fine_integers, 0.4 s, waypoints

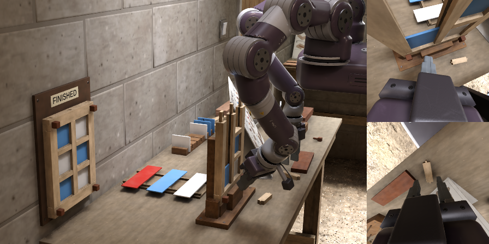R 192 -134 62, -1 0 -100, 40 92 -1, 44. L 251 241 101, 56 -32 -76, -50 -87 -1, 0. Base. Camera -145 1703 710, 35 -89 -27, -93 -37 1
19239,-13400,6247,-6436,-30641,60,4385,25087,24054,10108,27023,-7216,9951,0,0,0,0

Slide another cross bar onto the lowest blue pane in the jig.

19464,-13015,1492,-6444,-30638,59,4385,25117,24080,10089,27023,-7217,9952,0,14,16,3
